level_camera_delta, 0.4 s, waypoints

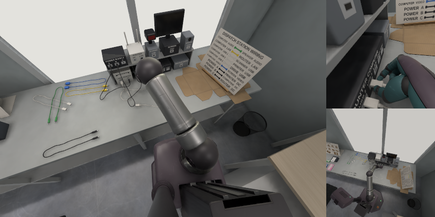R -69 713 725, -19 75 64, 96 0 28, 2, tips 14 35 124, 16 60 125, 7 45 62, -10 43 56, -22 42 51. Base. Head -6 61. Camera 753, 0 87 49, 100 0 0

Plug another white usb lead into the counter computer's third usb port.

R502500500501499500498t505534483i507466482m500500501r500500500l500500500 B500500500
